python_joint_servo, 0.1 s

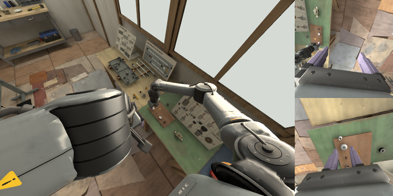R joints 53 42 -76 72 -70 -21 -67, 492 -314 62, -1 0 -100, 0 -100 0, 36. L joints 139 7 -104 117 -59 39 -155, 319 -31 490, 0 0 -100, 0 100 0, 94. Torso joints 621. Base. Camera 214 -40 878, 41 -30 -86, -60 -80 0
right.servo_j([0.928, 0.729, -1.325, 1.254, -1.226, -0.371, -1.169])
right.gripper.move(0.036)
left.servo_j([2.422, 0.124, -1.821, 2.044, -1.023, 0.683, -2.706])
left.gripper.move(0.094)
torso.move(0.621)
base.move(0.000, 0.000, 0.000)

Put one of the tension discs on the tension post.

right.servo_j([0.914, 0.714, -1.334, 1.222, -1.191, -0.374, -1.194])
